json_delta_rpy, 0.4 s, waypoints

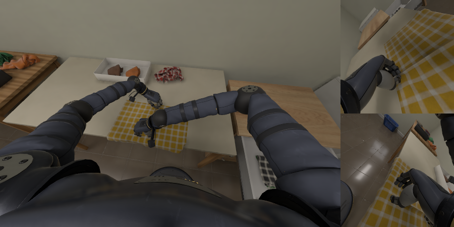R 326 181 868, 0 0 -100, 4 100 0, 34, tips 15 22 124, 21 71 125, 4 71 125, -13 72 122, -28 74 110. L 559 178 813, 0 -1 -100, 4 100 -1, 1, tips 16 -45 120, 20 -59 123, 4 -62 123, -13 -62 122, -28 -64 110. Base. Head 8 58. Camera 118 9 1461, 52 7 -85, 14 -99 0

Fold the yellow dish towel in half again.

{"right": {"position": {"x": 0.1, "y": 0.2, "z": 0.1}, "thumb": {"thumb_x": 0.3, "thumb_y": -0.5, "thumb_z": 0.0}, "index": {"index_x": 0.0, "index_y": -0.2, "index_z": 0.0}, "middle": {"middle_x": 0.0, "middle_y": -0.1, "middle_z": 0.0}, "ring": {"ring_x": 0.0, "ring_y": 0.5, "ring_z": 0.0}, "little": {"little_x": -0.2, "little_y": 0.3, "little_z": 0.0}}, "left": {"position": {"x": -0.7, "y": 1.0, "z": -2.8}, "rotation": {"roll": 0.1, "pitch": 0.1, "yaw": 0.0}, "grip": 0.00, "thumb": {"thumb_x": 3.0, "thumb_y": -23.8, "thumb_z": -11.8}, "index": {"index_x": -0.1, "index_y": 15.5, "index_z": -5.6}, "middle": {"middle_x": -0.1, "middle_y": 8.8, "middle_z": -2.0}, "ring": {"ring_x": 0.0, "ring_y": 4.4, "ring_z": 0.0}, "little": {"little_x": 0.0, "little_y": 4.4, "little_z": -0.8}}, "base": {"forward": 0.1, "left": 0.0, "turn_left": 0.0}}
